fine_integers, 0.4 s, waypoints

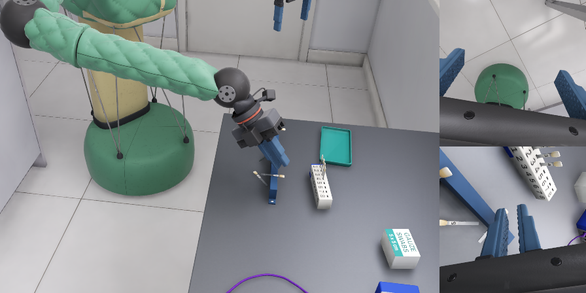R 1061 -293 69, 61 23 -76, 71 27 65, 13. L 768 68 212, 0 0 -100, 0 -100 0, 110. Camera 1541 -962 755, -56 55 -62, 68 73 3
106123,-29322,6877,14967,21641,8019,1288,76845,6764,21221,-31393,-31,42,11000

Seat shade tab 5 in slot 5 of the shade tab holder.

102446,-30951,4832,8210,24020,3158,1288,76872,6740,21289,-31402,-31,30,11000
